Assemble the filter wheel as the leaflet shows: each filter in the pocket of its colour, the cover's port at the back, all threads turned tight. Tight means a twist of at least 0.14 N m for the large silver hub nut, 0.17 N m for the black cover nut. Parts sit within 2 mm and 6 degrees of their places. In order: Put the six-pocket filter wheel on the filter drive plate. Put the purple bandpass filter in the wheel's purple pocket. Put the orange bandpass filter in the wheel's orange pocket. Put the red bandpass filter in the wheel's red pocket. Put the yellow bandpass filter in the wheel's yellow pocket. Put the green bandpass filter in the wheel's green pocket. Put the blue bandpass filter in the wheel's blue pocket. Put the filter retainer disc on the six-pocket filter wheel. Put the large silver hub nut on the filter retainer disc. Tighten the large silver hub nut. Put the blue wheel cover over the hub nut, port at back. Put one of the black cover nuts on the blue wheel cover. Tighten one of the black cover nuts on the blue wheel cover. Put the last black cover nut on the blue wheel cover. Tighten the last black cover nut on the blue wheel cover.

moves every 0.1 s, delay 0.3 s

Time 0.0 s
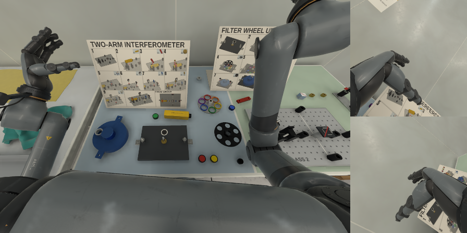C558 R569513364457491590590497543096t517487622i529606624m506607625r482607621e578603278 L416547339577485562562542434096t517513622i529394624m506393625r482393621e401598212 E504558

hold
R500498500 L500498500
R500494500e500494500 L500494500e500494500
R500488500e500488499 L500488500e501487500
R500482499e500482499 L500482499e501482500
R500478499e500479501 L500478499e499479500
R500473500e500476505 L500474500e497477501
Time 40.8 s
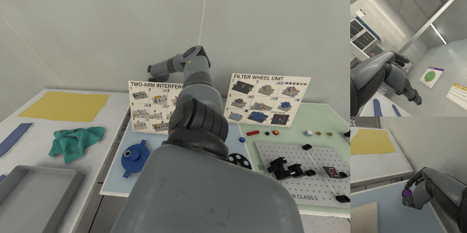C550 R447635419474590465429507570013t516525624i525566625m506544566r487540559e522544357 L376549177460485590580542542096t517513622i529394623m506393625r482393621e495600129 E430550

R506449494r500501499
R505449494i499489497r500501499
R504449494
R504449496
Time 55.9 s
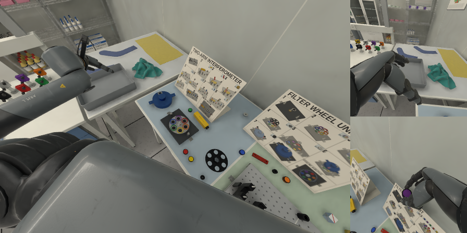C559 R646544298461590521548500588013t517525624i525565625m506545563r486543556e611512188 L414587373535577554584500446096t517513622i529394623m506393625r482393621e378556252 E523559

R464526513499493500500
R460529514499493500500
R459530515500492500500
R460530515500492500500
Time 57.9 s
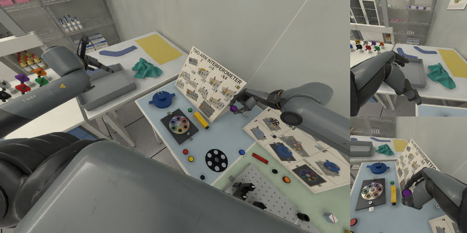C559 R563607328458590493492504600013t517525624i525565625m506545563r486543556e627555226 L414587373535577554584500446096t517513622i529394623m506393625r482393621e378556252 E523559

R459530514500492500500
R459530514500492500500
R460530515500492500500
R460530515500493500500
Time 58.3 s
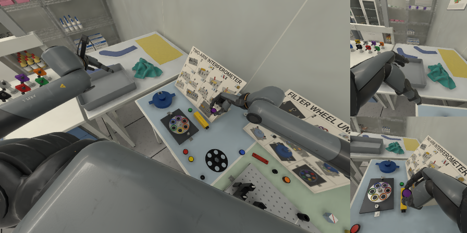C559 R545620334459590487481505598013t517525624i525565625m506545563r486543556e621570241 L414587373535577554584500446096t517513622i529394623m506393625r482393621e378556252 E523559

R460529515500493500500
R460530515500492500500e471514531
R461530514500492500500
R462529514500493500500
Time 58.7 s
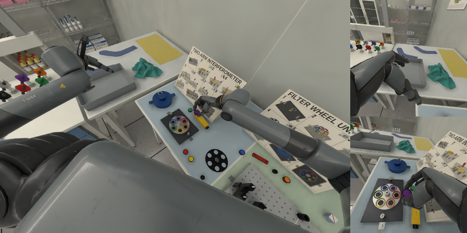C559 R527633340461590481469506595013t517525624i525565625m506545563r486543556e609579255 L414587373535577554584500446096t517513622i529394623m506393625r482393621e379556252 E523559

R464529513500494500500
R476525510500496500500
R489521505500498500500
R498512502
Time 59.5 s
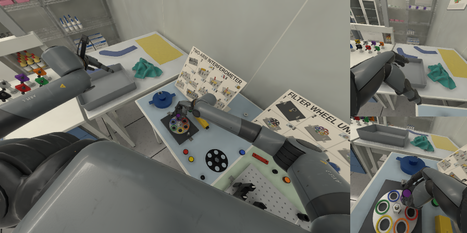C559 R507652347464590475456507590013t517525624i525565625m506545563r486543556e590587269 L414587373535577554584500446096t517513622i529394623m506393625r482393621e379556252 E523559

R500500500
hold
R501500499
hold
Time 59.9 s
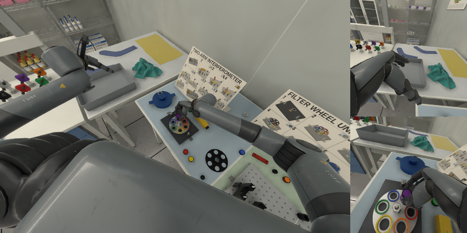C559 R507652347464590475456507590013t517525624i525565625m506545563r486543556e590587269 L414587373535577554584500446096t517513622i529394623m506393625r482393621e379556252 E523559

hold
hold
R500507500
R501513499
R501513499
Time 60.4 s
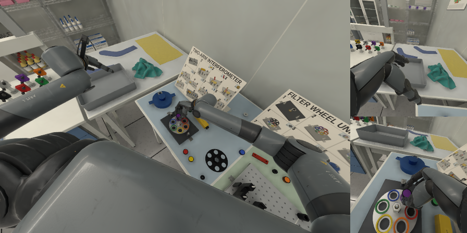C559 R507652347464590475456507590013t517525624i525565625m506545563r486543556e590587269 L414587373535577554584500446096t517513622i529394623m506393625r482393621e379556252 E523559

R501510500
R501505500501500499500
hold
R500501500500500500500
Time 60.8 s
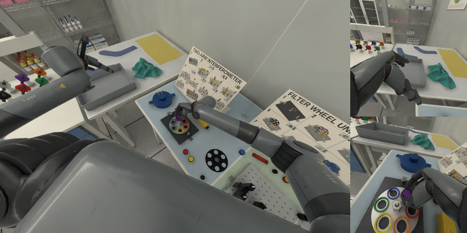C559 R507657347464590475456507590013t517525624i525565625m506545563r486543556e589589269 L414587373535577554584500446096t517513622i529394623m506393625r482393621e379556252 E523559

hold
hold
E499501
E483501
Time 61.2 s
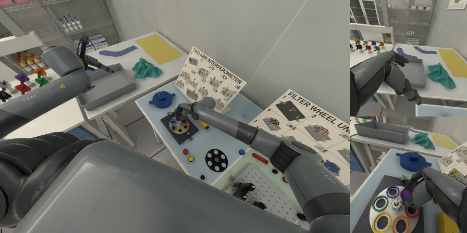C559 R507658347464590476456507590013t517525624i525565625m506545563r486543556e588589269 L414587373535577554584500446096t517513622i529394623m506393625r482393621e379556252 E523559

E455502
E421502
E392503
E374504
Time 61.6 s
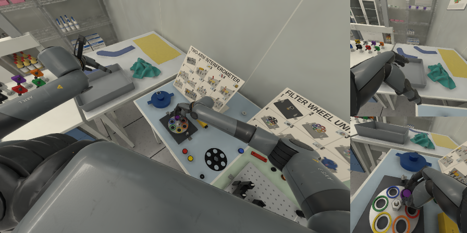C559 R500658347466590473450507587013t517525624i525565625m506545563r486543556e586589274 L405587367531577556587500451096t517513622i529394623m506393625r482393621e378556244 E519559

E370504
E383504
E410503
E445502
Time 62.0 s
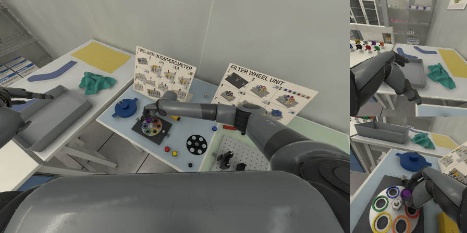C560 R445658333483590460415507552013t517525624i525565625m506545563r486543556e555588310 L352587305501577564600500500096t517513622i529394623m506393625r482393621e388556183 E490560

hold
hold
hold
hold
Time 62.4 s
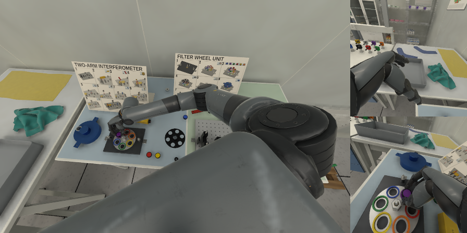C560 R417658311496590457403507523013t517525624i525565625m506545563r486543556e529588324 L338586256481577561595500530096t517513622i529394623m506393625r482393621e408555151 E472560

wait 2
R500500500501500500500t501508498i499491497
R500499500502500499500t501503499i500497499
Rt500499500i500501500
R500499499501500500500t500499500i500502500
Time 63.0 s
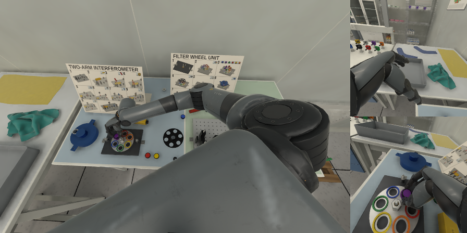C560 R416658310496590458403507522013t517525624i525565625m506545563r486543556e528588324 L337586254480577561595500531096t517513622i529394623m506393625r482393621e409555150 E472560

Rt500498500i500502500
R501498500t500498500i500502500
R503487501t500497500i500502500
R508477503500502500500t500499500i500503500m500499504r500499503
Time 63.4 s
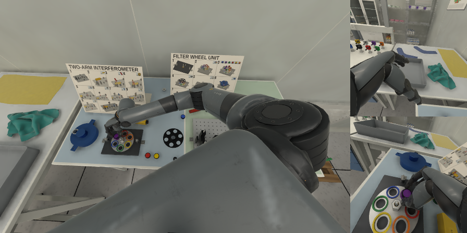C560 R416657310497591459403507522016t517523623i525568625m506545563r486543556e528588324 L337586254480577561595500531096t517513622i529394623m506393625r482393621e409555150 E472560

R525479508500508501500m500500506r500499505
R544488512499514502500m500501507r500499505e555504504
R554496515499517502500m500500506r500499505
R556500516499517502500m500499505r500499505
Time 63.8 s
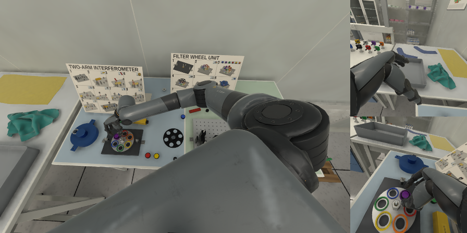C560 R421650312494591460404506527019t517521623i526570625m506544567r487542559e537587326 L337587254480577561595499531096t517513622i529394623m506393625r482393621e410555150 E472560

R555503515499517502500m500499504r500499504
R554503514499517503500r500499503
R554503514499518502500
R555503515499518502500
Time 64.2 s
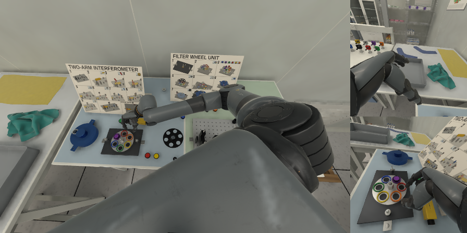C560 R444649318481590462414503551019t517521623i526571625m506544574r487541565e563591322 L337586254480577561595500531096t517513622i529394623m506393625r482393621e409555150 E472560

R556503515500517502500
R556503515500517502500
R554504515499518502500
R554504515499518502500e538485463
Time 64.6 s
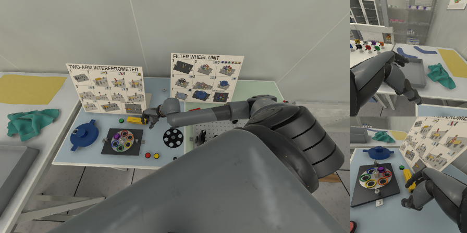C560 R467650325468589468430501572019t517521623i526571625m506544575r487540567e587590308 L337586254480577561595500531096t517513622i529394623m506393625r482393621e409555150 E472560

R555503514499517502500
R556503515499517503500
R555504515499518503500
R555504514498518502500
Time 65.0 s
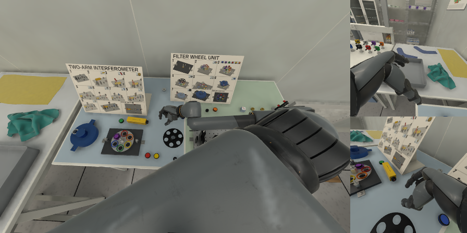C560 R490650332458588477451500587019t517521623i526571625m506544575r487540567e604583292 L337586254480577561595499531096t517513622i529394623m506393625r482393621e409555150 E472560

R555503514498518502500
R555503515498518503500
R555504515498518503500
R555504514497518503500
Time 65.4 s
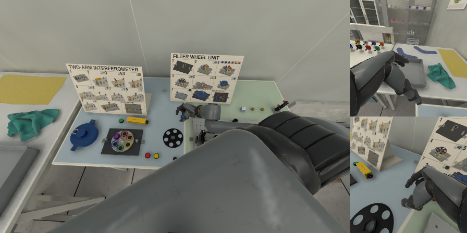C560 R513651339449585487476500597019t517521623i526571625m506544575r487540567e613578274 L337586254480577561595500531096t517513622i529394623m506393625r482393621e409555150 E472560

R556504514497518502500
R556503514498517502500e503491476
R555503514498517503500
R553502514498518503500
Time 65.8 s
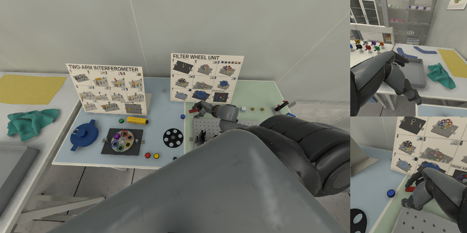C560 R537652346443582497502504600019t517521623i526571625m506544575r487540567e616574260 L337586254480577561595500531096t517513622i529394623m506393625r482393621e409555150 E472560

R552502514498518502500
R551503513498516502500
R538507510498512502500
R523511506499508501500
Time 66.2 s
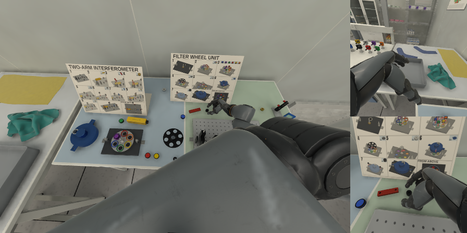C560 R560653352441580510527508596019t517521623i526571625m506544575r487540567e616572252 L337586254480577561595500531096t517513622i529394623m506393625r482393621e409555150 E472560

R509509503
hold
hold
hold
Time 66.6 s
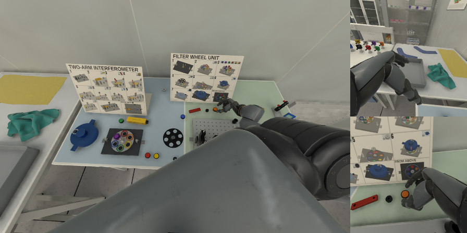C560 R572656356440579516539511592019t517521623i526571625m506544575r487540567e615573250 L337586254480577561595500531096t517513622i529394623m506393625r482393621e409555150 E472560

R497504504t500497500i500503500
R495509509t500495500i500505500
R495511509
R496511506
